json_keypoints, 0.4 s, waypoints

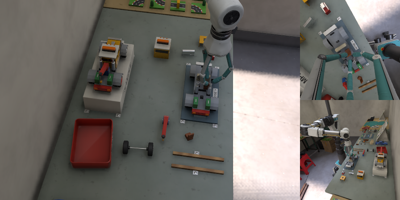R 478 -283 92, -1 0 -100, -67 74 0, 19, tips 0 -16 200, 15 8 199, -13 8 199. Camera 372 553 1016, 22 -58 -79, -92 -39 3
{"arm": {"points": [478.8, -283.2, 211.7, 491.4, -297.9, 91.6, 464.9, -268.7, 91.7], "thumb": [0.0, -16.2, 199.6], "index": [14.7, 8.1, 198.9], "middle": [-13.4, 7.6, 199.5]}}

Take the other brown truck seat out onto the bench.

{"arm": {"points": [478.0, -285.2, 184.2, 491.5, -300.0, 64.2, 464.1, -270.9, 64.1], "thumb": [0.0, -16.3, 199.5], "index": [14.6, 8.0, 198.9], "middle": [-13.7, 7.7, 199.6]}}
